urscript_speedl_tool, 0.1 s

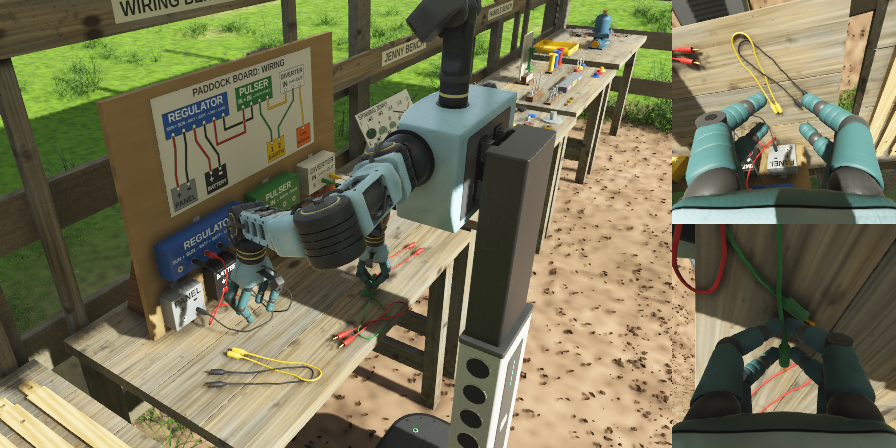R 91 959 1355, 0 100 1, -98 0 20, 0, tips 19 -8 129, 19 7 129, -19 12 130, -19 -11 130. L -189 757 977, -5 100 4, -70 0 -72, 35, tips 19 26 131, 19 -26 131, -19 -26 131, -19 26 131. Base. Camera 992, -1 49 87, 100 2 0

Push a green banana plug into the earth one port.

speedl(in_tool([0.050, 0.150, -0.210, 0.00, 0.00, 0.00]), a=5) # right
rq_move(255) # right
set_thumb([0.000, 0.000, 0.000]) # right
set_index([0.000, 0.000, 0.000]) # right
set_middle([0.000, 0.000, 0.000]) # right
set_ring([0.000, 0.000, 0.000]) # right
speedl(in_tool([0.001, -0.004, -0.002, 0.00, 0.00, 0.00]), a=5) # left
rq_move(174) # left
set_thumb([0.000, 0.000, 0.000]) # left
set_index([0.000, 0.000, 0.000]) # left
set_middle([0.000, 0.000, 0.000]) # left
set_ring([0.000, 0.000, 0.000]) # left
set_base([0.000, 0.000, 0.00])
